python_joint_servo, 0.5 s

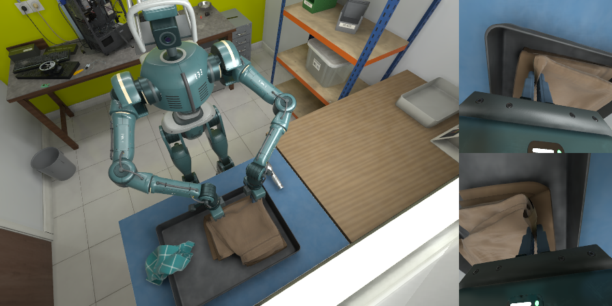R joints 76 22 -101 79 74 -65 -28, 523 -79 66, 14 7 -99, -99 0 -14, 7. L joints 75 25 -100 79 74 -64 -31, 529 94 67, 15 -8 -99, 99 0 15, 7. Torso joints 470. Base. Camera 822 -127 1021, -50 21 -84, 44 89 -4
right.servo_j([1.321, 0.390, -1.759, 1.383, 1.290, -1.129, -0.493])
right.gripper.move(0.007)
left.servo_j([1.316, 0.431, -1.746, 1.386, 1.293, -1.110, -0.533])
left.gripper.move(0.007)
torso.move(0.470)
base.move(0.000, 0.000, 0.000)

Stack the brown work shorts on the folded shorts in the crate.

right.servo_j([1.318, 0.391, -1.758, 1.383, 1.299, -1.135, -0.497])
right.gripper.move(0.006)
left.servo_j([1.313, 0.430, -1.744, 1.386, 1.303, -1.116, -0.538])
left.gripper.move(0.006)
